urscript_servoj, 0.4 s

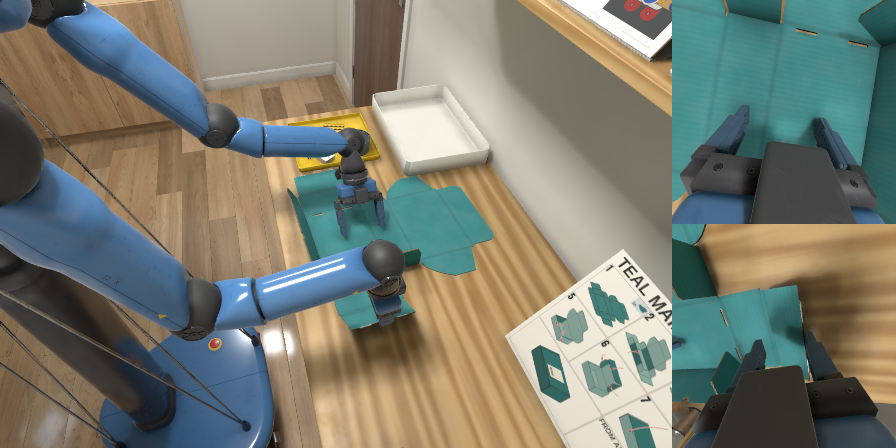R joints 3 13 87 10 -94 -1, 536 -200 67, 11 17 -98, 1 -99 -17, 57. L joints -4 29 49 30 -77 -92, 588 66 20, 1 -49 -87, -100 -1 0, 94. Torso joints 749. Base. Camera 324 -627 867, 18 64 -75, 96 -28 -2
servoj([0.0469, 0.2264, 1.5117, 0.1723, -1.6405, -0.0260]) # right
rq_move(100) # right
servoj([-0.0745, 0.5067, 0.8558, 0.5308, -1.3504, -1.5994]) # left
rq_move(0) # left
set_torso([0.749])
set_base([0.000, 0.000, 0.0000])

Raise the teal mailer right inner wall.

servoj([-0.1045, 0.1889, 1.5546, 0.0153, -1.5391, 0.0956]) # right
rq_move(220) # right
servoj([-0.0810, 0.5308, 0.7723, 0.5393, -1.3007, -1.6290]) # left
set_torso([0.747])
set_base([0.000, 0.000, 0.0019])
